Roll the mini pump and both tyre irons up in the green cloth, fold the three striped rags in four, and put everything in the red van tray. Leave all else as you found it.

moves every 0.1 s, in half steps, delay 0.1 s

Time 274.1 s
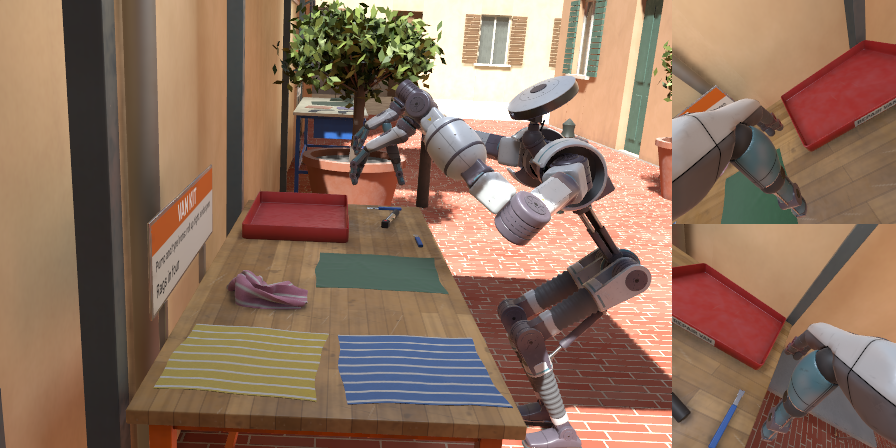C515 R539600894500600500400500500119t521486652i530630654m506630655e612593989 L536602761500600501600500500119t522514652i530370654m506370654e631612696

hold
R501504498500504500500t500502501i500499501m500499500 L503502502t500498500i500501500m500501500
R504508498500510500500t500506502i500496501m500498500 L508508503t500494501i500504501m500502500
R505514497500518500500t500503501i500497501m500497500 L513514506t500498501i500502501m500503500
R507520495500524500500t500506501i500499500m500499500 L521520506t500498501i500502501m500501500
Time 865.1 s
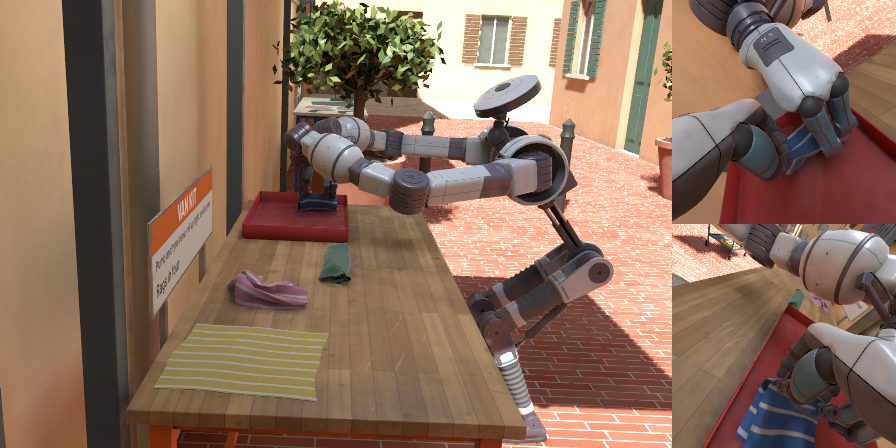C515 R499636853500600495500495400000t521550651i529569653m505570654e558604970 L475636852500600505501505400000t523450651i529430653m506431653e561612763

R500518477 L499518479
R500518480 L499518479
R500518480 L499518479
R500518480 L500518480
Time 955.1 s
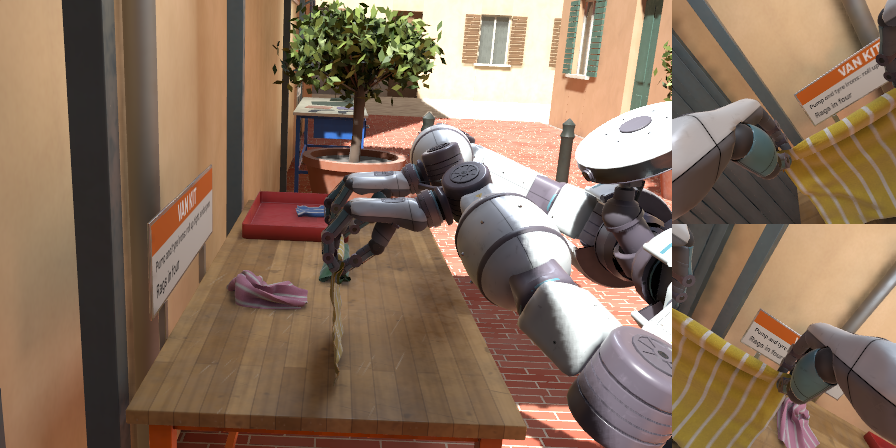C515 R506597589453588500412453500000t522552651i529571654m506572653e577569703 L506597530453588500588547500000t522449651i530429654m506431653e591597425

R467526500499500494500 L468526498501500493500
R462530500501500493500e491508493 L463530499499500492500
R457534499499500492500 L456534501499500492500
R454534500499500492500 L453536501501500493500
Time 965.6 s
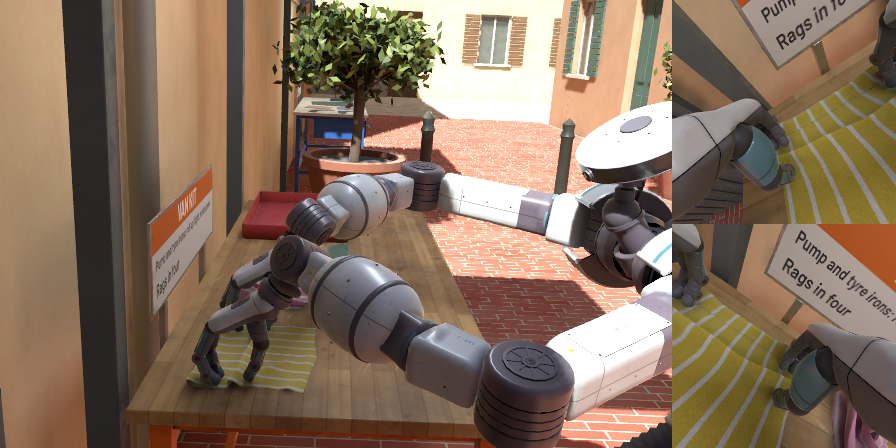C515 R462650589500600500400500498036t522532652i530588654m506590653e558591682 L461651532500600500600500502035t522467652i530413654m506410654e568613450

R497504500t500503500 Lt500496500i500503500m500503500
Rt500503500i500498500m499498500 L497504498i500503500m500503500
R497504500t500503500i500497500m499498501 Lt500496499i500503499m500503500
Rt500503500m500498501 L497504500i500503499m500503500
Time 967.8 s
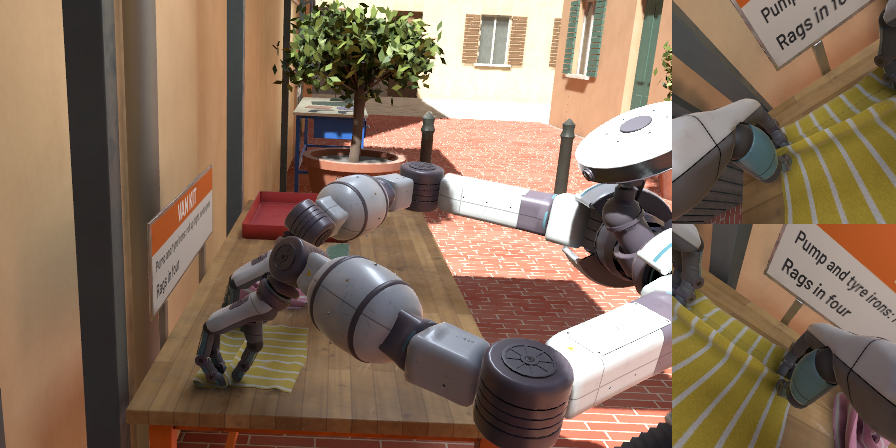C515 R461651589498600500400498498007t522548650i529574653m506577653e558591682 L460651532498600500600502502003t522450650i530429653m506425653e568612450

R500502500499500502500t500501500 L498502499500500503500m500502500
R500504500500500503500t500502500i500498500m500498500 Lt500498500i500502500
R500504500500500503500i500498500 Lt500497499m500502500
Rt500502500 L500502500500500503500i500503499
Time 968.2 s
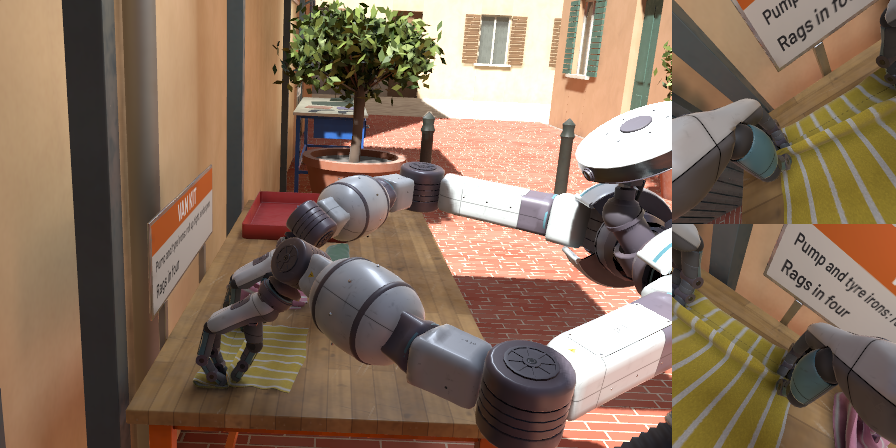C515 R461651589496600500400496498004t522549650i529572653m506575653e558591683 L460651531497600500600503502002t522450651i530429653m506426653e568613449

R497504500499500502500t500503499i500497499m500499500 Lm500502500
R497504500500500503500m500498500 L499504502
L497504500499500502500
hold
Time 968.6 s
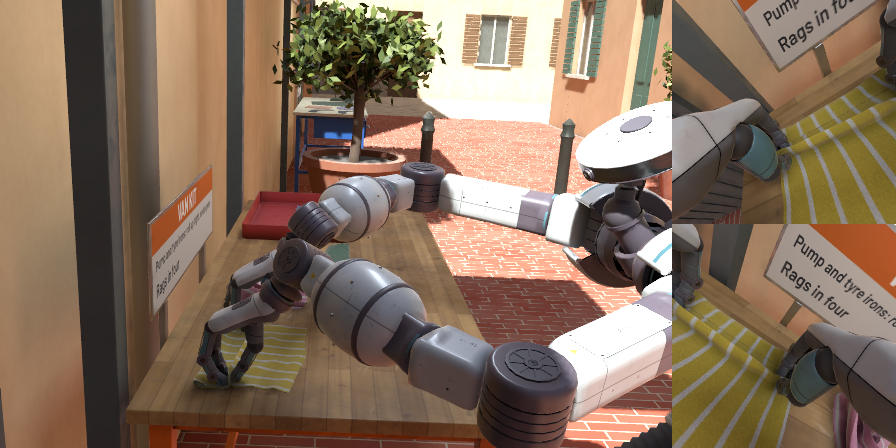C515 R461651589495600500400495498002t523550650i529571653m506573653e558591683 L460651531495600500600505502001t522450650i530430653m506428653e568613449

hold
Rt500504499i500496499m500499500 Lt500494499i500504499
Rt500507498i500494498m500498499 Lt501491498i500506498m500502499
Rt501508497 Lt501491497i499507498m500503499
Rt501508498i500494498m500498500 Lt501490497i499508498m500504499
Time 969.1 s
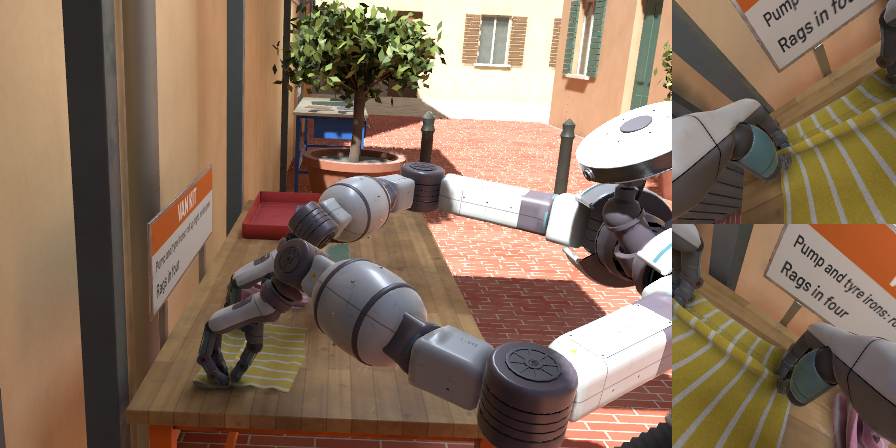C515 R461651589495600500400495498000t523551650i530571653m506572652e558591683 L460651531495600500600505502000t523449651i530429653m506428653e568613449

hold
Li500509497
Rt500508498i500492498m500498500 Lt501489496m500504499
Rm500498499
Rm500497499
R497502500t501509497i500491497 L497500500i500510497
R497496500 L499496502
R497490500m500498500 L500490500
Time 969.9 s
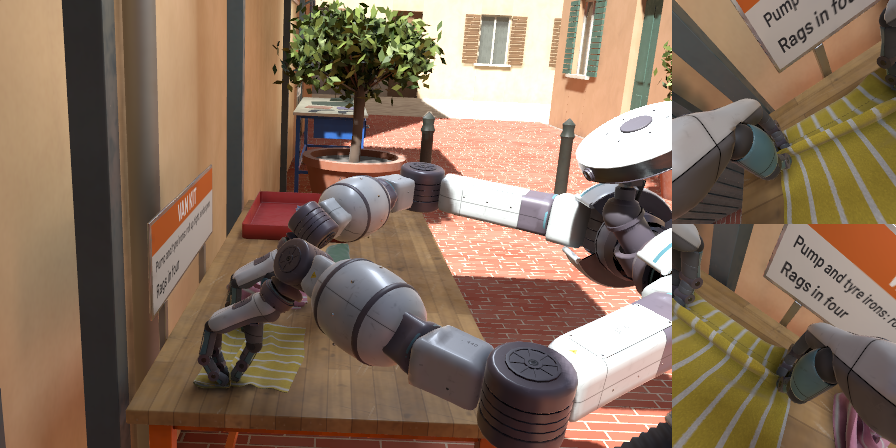C515 R461651589495600500400495498000t523552651i530571654m506569652e558591683 L460651531495600500600505502000t522449651i530430654m506429654e568613449

R500484500i499491497 L500482500t501488496m501504498
R501480498t500509497e503486502 L500478500
R500478500i499491497m500499500e500484497 L502480501
R500480500e500486497 L502482501
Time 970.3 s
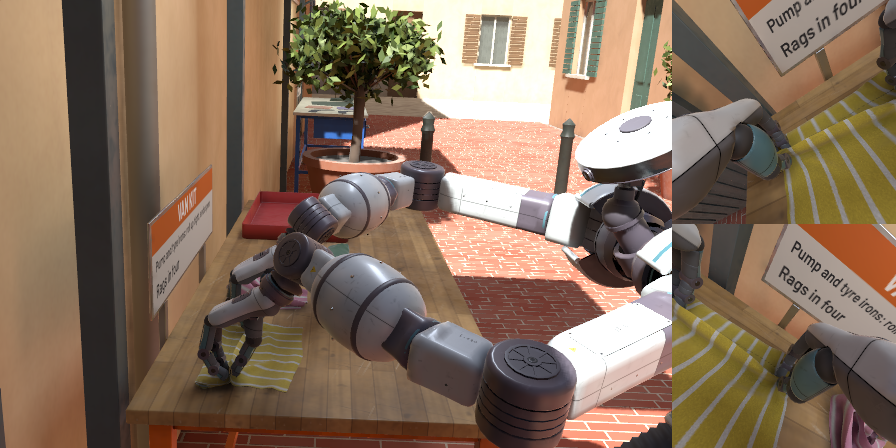C515 R461647589495600500400495498000t523553651i530570654m506567652e558589683 L460647532495600500600505502000t523449651i530430654m506430653e568611449

R498482499t501510497i500490497 L500482500i499510496
R498480499m500499500 L500480500
R500480500t501510496 L500480500
R500480500t501511496i499489496m500498499 L502480501
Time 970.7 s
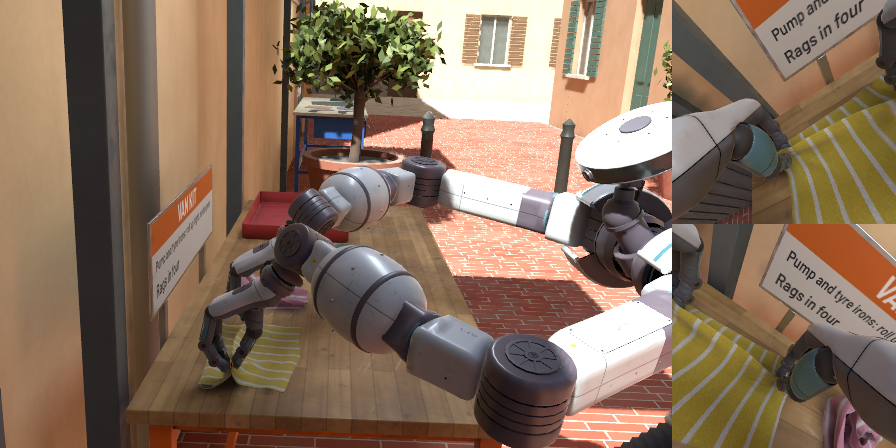C515 R460643589495600500400495498000t523553651i530570654m506567653e559587683 L460643532495600500600505502000t522449651i530429654m506430653e568610449

R500484500 L502482501
R500486500 L500486500e502490497
R500490500 L500490500e502490497
Le501494498
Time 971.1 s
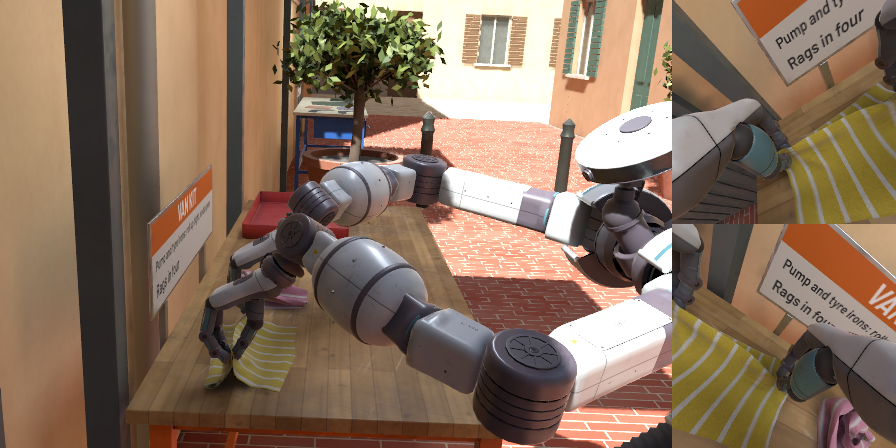C515 R460639589495600500400495498000t522553651i529570654m506567652e559585682 L460639532495600500600505502000t522449651i530429654m506430653e568608449

L500500500
hold
hold
hold
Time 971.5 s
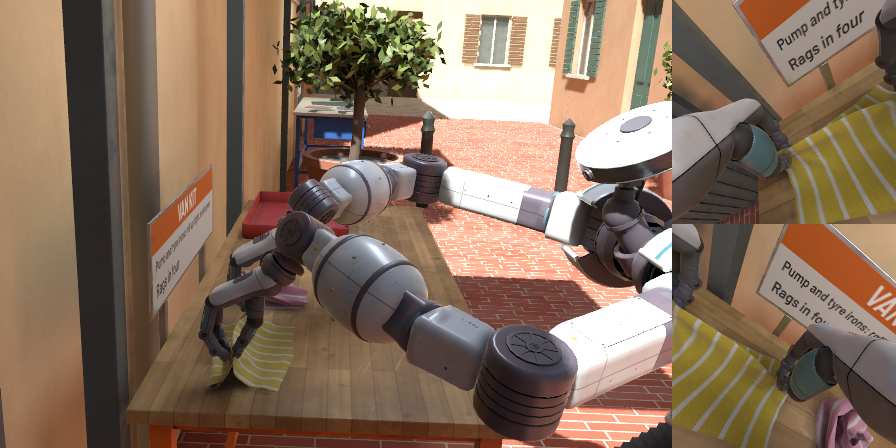C515 R460639589495600500400495498000t522553651i529570654m506567652e559585682 L460639532495600500600505502000t522449651i530429654m506430653e567607449

hold
L500498500
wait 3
R500504500 L502502501
R500508500 L502506501
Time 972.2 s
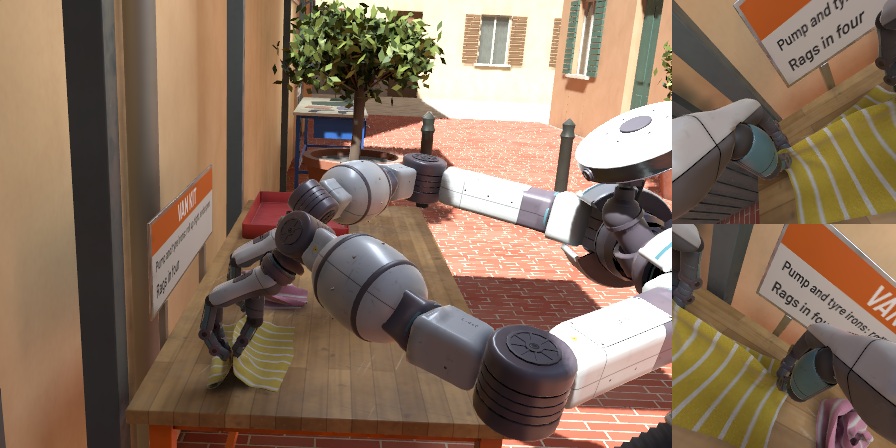C515 R460639589495600500400495498000t522553651i529570654m506567652e559585682 L460639532495600500600505502000t522449651i530429654m506430653e567607449

R498514499 L500512500
R497518500500500497500 L501514498
R499520502 L501516498
R500518500500500497500 L500514500
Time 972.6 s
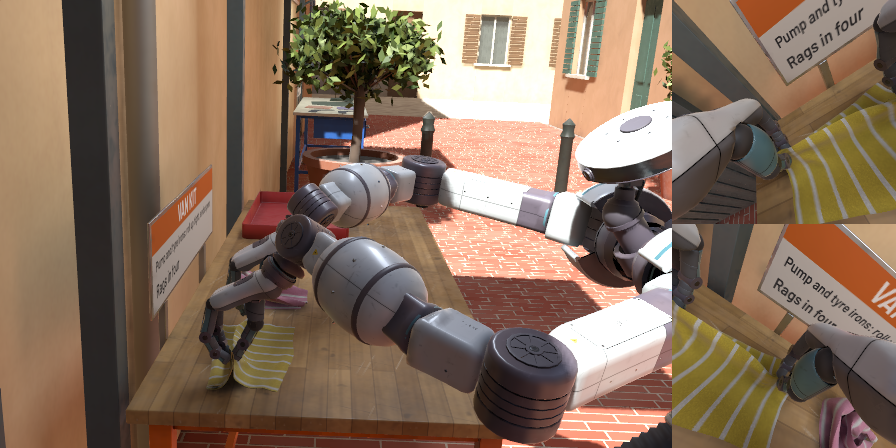C515 R460642589496600500400496498000t522553651i529570654m506567652e558587682 L460641532495600500600505502000t522449651i530429654m506430653e568609449

R500516500 L500514500
R498516499 L500514500
R497516500501500498500 L500512500
R500512500e498496496 L500508500
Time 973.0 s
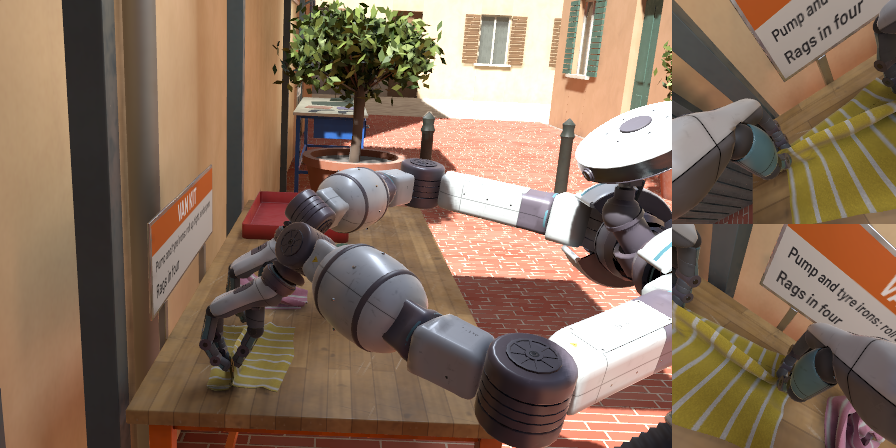C515 R460646588497600500400497498000t522553651i529570654m506567652e558589682 L460644532495600500600505502000t522449651i530429654m506430653e568610449

R500506500
hold
hold
hold
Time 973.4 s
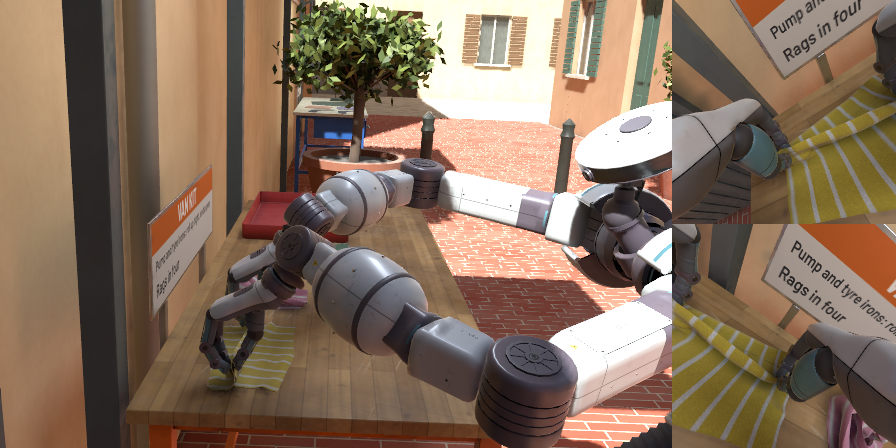C515 R460647589498600500400498498000t522553651i529570654m506567652e558588681 L460645532495600500600505502000t522449651i530429654m506430653e568611449

hold
R500500500498500499500t500506497i500492497m501500500
Rt500496500i500498499m500504501
R499498502t499492502i500501501m500505502
R497498500t499488502i500506501m500508502
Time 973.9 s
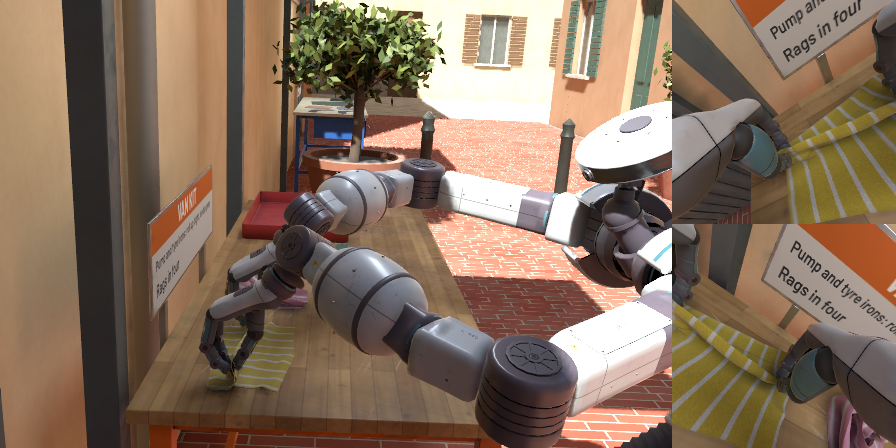C515 R460647589498600500400498498000t522549652i530570654m506570653e558589682 L460645532495600500600505502000t522449651i530429654m506430653e568611449

Rt500492502i500504501m500504501
R498500499501500498500t500493501i500505500m500505500
Rt500499500i500501500m500501500
Rt500497500i500504500m500503500
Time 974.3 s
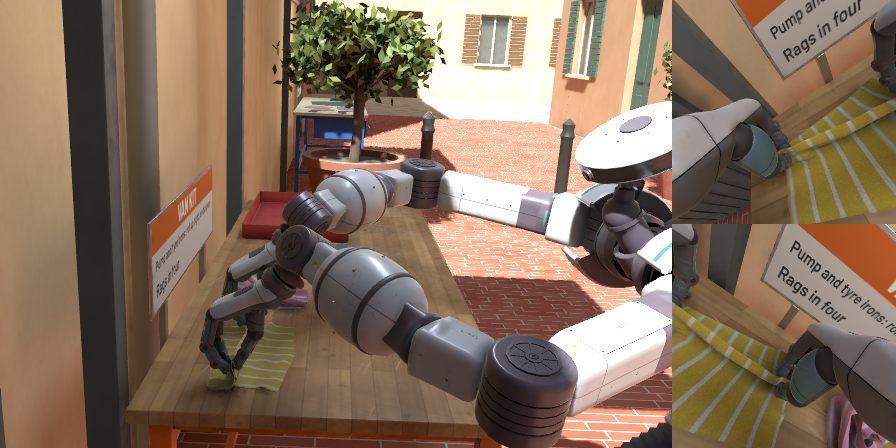C515 R459647589499600500400499498015t521540654i530575655m506576654e557588681 L460645532495600500600505502000t522449651i530429654m506430653e568611449

Rt500499500i500501500m500501500
R498498499t500496500i500504500m500504500
Rt500499500i500501500m500501500
R497500500t500496500i500504500m500504500
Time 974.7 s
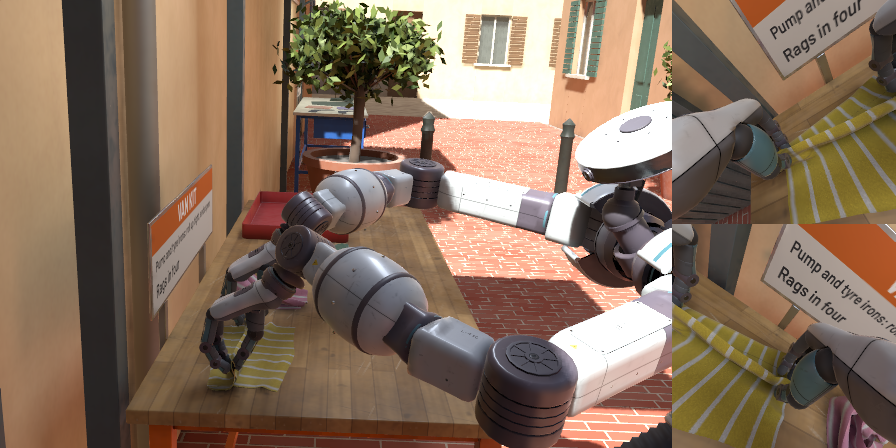C515 R459646588499600500400499498020t521538653i530579655m506579654e557588681 L460645532495600500600505502000t522449651i530429654m506430653e568611449

Rt500499500i500501500m500501500
R499500502500500497500t500496500i500504500m500504500
Rt500494500i500506500m500506500
Rt500490500i500509500m500509500
